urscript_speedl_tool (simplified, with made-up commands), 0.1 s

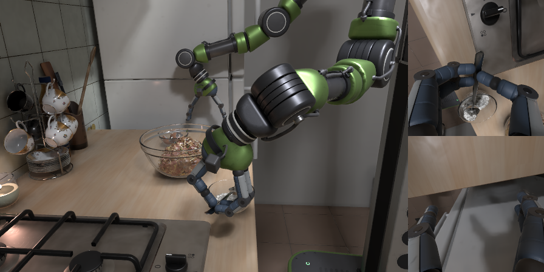R -2 338 1192, 0 100 0, -98 0 21, 126, tips 0 -75 146, 12 74 147, -12 74 147. L 11 313 492, -19 98 -3, -88 -15 46, 1, tips 0 10 129, 12 -9 131, -12 -9 131. Camera 384, -1 33 94, 100 4 0

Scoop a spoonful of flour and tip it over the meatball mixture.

right: speedl(in_tool([0.000, 0.000, 0.000, 0.00, 0.00, 0.00]), a=5)
right: rq_move(0)
right: set_thumb([0.000, 0.000, 0.000])
right: set_index([0.000, 0.000, 0.000])
right: set_middle([0.000, 0.000, 0.000])
left: speedl(in_tool([0.006, 0.017, -0.021, 0.08, -0.04, 0.00]), a=5)
left: rq_move(255)
left: set_thumb([0.000, 0.000, 0.000])
left: set_index([0.000, 0.000, 0.000])
left: set_middle([0.000, 0.000, 0.000])
